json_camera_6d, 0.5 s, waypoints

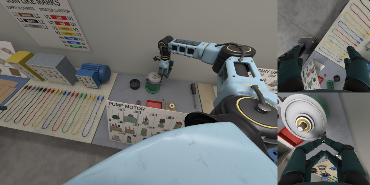R 191 -127 695, 18 66 73, 65 -64 41, 4, tips 18 -10 130, 19 10 130, -19 6 130, -19 -4 131. L -495 114 317, 0 54 84, -44 -76 49, 112, tips 19 66 131, 19 -66 131, -19 -66 131, -19 66 131. Base. Head -26 57. Camera 683, 0 -54 -84
{"right": {"position": [0.191, -0.127, 0.695], "rotation": [-0.739, -0.401, 0.541, 0.649, -0.638, 0.414], "gripper": 0.004, "thumb": [0.018, -0.010, 0.130], "index": [0.019, 0.010, 0.130], "middle": [-0.019, 0.006, 0.130], "ring": [-0.019, -0.004, 0.131]}, "left": {"position": [-0.495, 0.114, 0.317], "rotation": [-0.900, 0.365, -0.236, -0.435, -0.758, 0.487], "gripper": 0.112, "thumb": [0.019, 0.066, 0.131], "index": [0.019, -0.066, 0.131], "middle": [-0.019, -0.066, 0.131], "ring": [-0.019, 0.066, 0.131]}, "base": [0.000, 0.000, 0.000], "head": [-0.450, 1.000]}

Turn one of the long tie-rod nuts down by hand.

{"right": {"position": [0.174, -0.124, 0.692], "rotation": [0.271, -0.653, 0.707, 0.960, 0.239, -0.147], "gripper": 0.000, "thumb": [0.018, 0.006, 0.122], "index": [0.019, -0.012, 0.118], "middle": [-0.019, -0.016, 0.116], "ring": [-0.019, 0.019, 0.115]}, "left": {"position": [-0.495, 0.114, 0.317], "rotation": [-0.900, 0.366, -0.236, -0.435, -0.757, 0.487], "gripper": 0.112, "thumb": [0.019, 0.066, 0.131], "index": [0.019, -0.066, 0.131], "middle": [-0.019, -0.066, 0.131], "ring": [-0.019, 0.066, 0.131]}, "base": [0.000, 0.000, 0.000], "head": [-0.447, 1.000]}
